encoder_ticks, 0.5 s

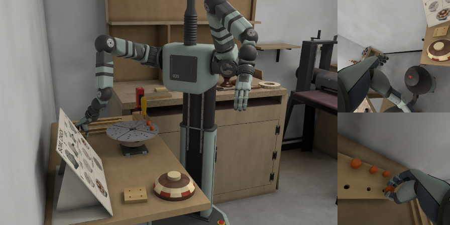R joints 113 17 7 106 48 6 69, 430 -397 52, 0 0 -100, 10 -100 0, 12, tips 13 25 104, 21 50 105, 6 51 105, -8 35 49. L joints 159 -13 -51 132 -41 -3 -12, 416 351 319, -1 1 -100, -98 -18 0, 81, tips 13 31 88, 18 -110 90, 4 -111 90, -11 -111 88. Torso joints 820. Base. Camera 1505 608 654, -85 -42 -32, -45 89 1
3339,2244,2132,3250,2596,2119,2838,12,13,25,104,21,50,105,6,51,105,-8,35,49,3852,1900,1470,3545,1579,2012,1912,81,13,31,88,18,-110,90,4,-111,90,-11,-111,88,820,0,0,2048

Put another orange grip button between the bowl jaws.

3453,2208,2213,3382,2703,1968,3044,0,14,42,98,19,41,102,5,41,101,-8,35,48,3852,1900,1470,3545,1579,2012,1912,81,13,31,88,18,-111,90,4,-110,91,-11,-111,88,820,0,0,2048
